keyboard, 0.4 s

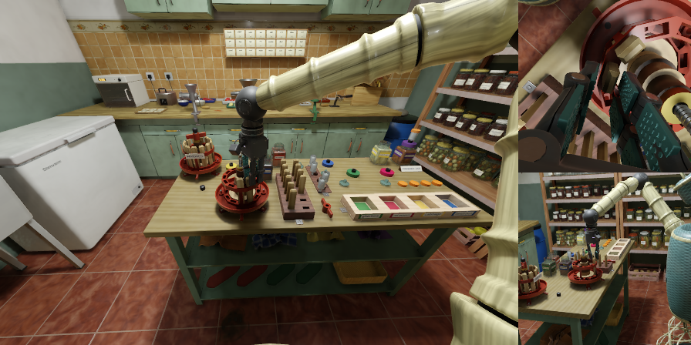R -19 328 480, 0 100 -1, -54 0 84, 24. Base. Head -9 33. Camera 488, 0 54 84, 100 0 0

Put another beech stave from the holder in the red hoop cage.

> d22 r36 w7 e5
